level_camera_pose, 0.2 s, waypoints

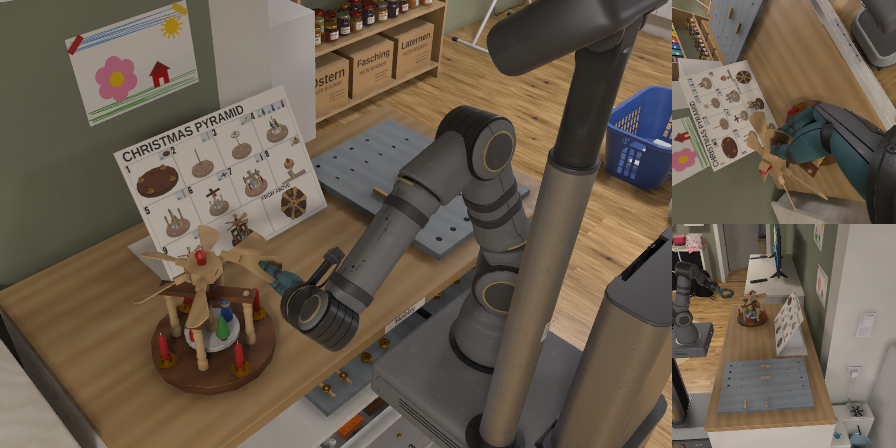R -101 721 777, -71 -10 70, 24 90 37, 0, tips 13 33 104, 20 43 105, 5 44 105. Base. Camera 971, 1 63 78, 100 -1 0
R475680444429490570524590537000t500500500i500500500m500500500 B500500500

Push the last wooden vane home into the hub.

R476692443429491570524590537000t502514495i498492497m501494497
